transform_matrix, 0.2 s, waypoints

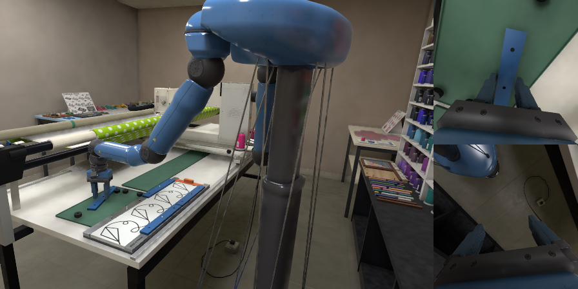R 184 -502 930, 0 0 -100, 98 -18 0, 94. L 604 292 877, 0 0 -100, 81 59 0, 42. Base. Camera -458 856 1422, 58 -77 -25, -79 -61 5
right matrix: 0.183 0.983 -0.003 0.184 0.983 -0.183 0.002 -0.502 0.001 -0.003 -1.000 0.930; gripper: 0.094
left matrix: -0.587 0.809 -0.002 0.604 0.809 0.587 -0.004 0.292 -0.002 -0.004 -1.000 0.877; gripper: 0.042
base: 0.000 0.000 0.000

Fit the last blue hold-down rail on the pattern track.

right matrix: 0.183 0.983 -0.003 0.184 0.983 -0.183 0.001 -0.501 0.001 -0.003 -1.000 0.930
left matrix: -0.587 0.809 -0.002 0.604 0.809 0.587 -0.004 0.292 -0.002 -0.003 -1.000 0.872
